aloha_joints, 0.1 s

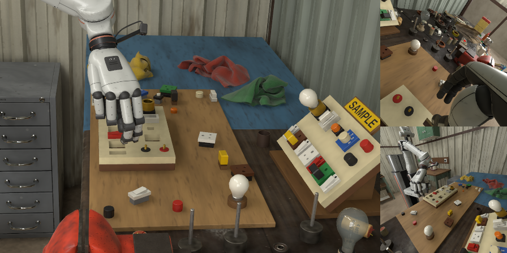R joints 18 -6 120 -60 67 75, 472 -256 124, 6 0 -100, 0 -100 0, 36, tips 21 38 177, 34 95 178, 9 96 178, -14 57 93, -31 56 83. Torso joints 329. Base. Camera 56 -1556 755, 37 83 -41, 92 -38 6
[0.318, -0.099, 2.091, -1.040, 1.171, 1.305, 0.27, 0.021, 0.038, 0.177, 0.034, 0.095, 0.178, 0.009, 0.096, 0.178, -0.014, 0.057, 0.093, -0.031, 0.056, 0.083, 0.329, 0.000, 0.000, 0.000]

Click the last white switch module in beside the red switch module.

[0.448, -0.082, 2.076, -0.995, 1.015, 1.159, 0.27, 0.021, 0.038, 0.177, 0.034, 0.095, 0.178, 0.009, 0.096, 0.178, -0.014, 0.057, 0.094, -0.030, 0.056, 0.083, 0.329, 0.000, 0.000, 0.000]
